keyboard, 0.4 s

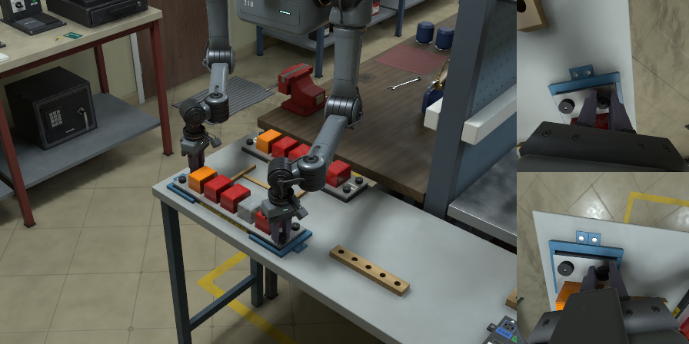R -209 1114 1655, 0 100 0, 43 0 90, 24. L 49 1114 1323, 0 100 0, -91 0 -42, 24. Base. Camera 1154, -1 56 83, 100 1 0

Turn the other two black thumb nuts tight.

R> e47 x7 L> a1 e48 x8
